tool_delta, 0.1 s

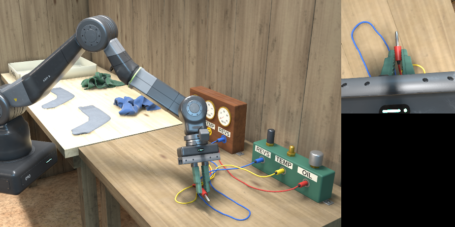R 91 555 936, 12 88 -45, -96 -2 -29, 12. Base. Camera 1474, 0 34 94, 100 0 0

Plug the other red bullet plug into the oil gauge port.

R469494474509498484488 B500500500
